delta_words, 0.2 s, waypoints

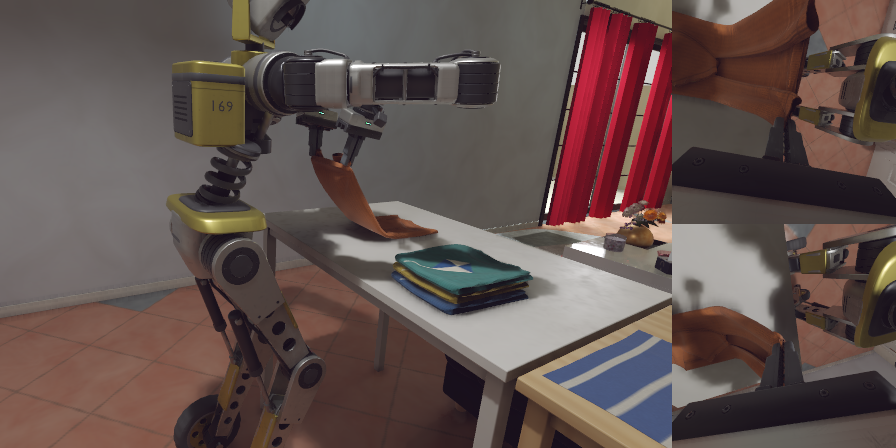R 38 140 1077, -28 95 12, -80 -16 -57, 4. L -52 141 1220, -1 95 -30, -85 -16 -50, 4. Base. Camera 1130, 2 28 96, 100 -6 0

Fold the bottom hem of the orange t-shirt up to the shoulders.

R up 14 tipaway 0 open 2 L up 14 tipaway 0 open 2 B500500500
